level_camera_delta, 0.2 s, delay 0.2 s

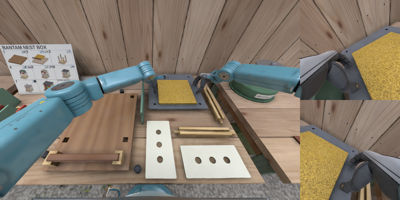R 296 432 491, -21 98 1, 11 1 99, 59, tips 15 10 124, 24 84 125, 7 84 125. L 29 432 491, 23 97 2, 12 -1 -99, 60, tips 15 -9 124, 24 -84 125, 7 -84 125. Base. Head 0 48. Camera 494, 0 74 67, 100 0 0

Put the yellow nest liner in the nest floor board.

R500517499500500500501t500500500i500499500m500500500 L500518500500500500501t500500500i500500500m500500500 B500500500
